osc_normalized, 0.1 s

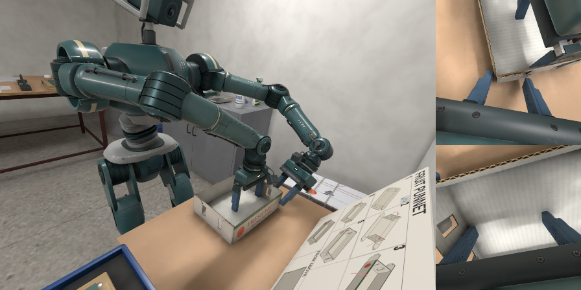R 421 109 844, 0 0 -100, -6 -100 0, 109. L 489 185 863, -27 -55 -79, -89 45 -1, 52. Base. Camera 696 -374 1274, -61 68 -41, 72 69 9

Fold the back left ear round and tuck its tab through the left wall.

[0.000, 0.000, 0.000, 0.000, 0.000, 0.000, -1.00, -0.001, -0.035, 0.001, 0.002, -0.002, 0.003, 0.08, 0.000, 0.000, 0.000]
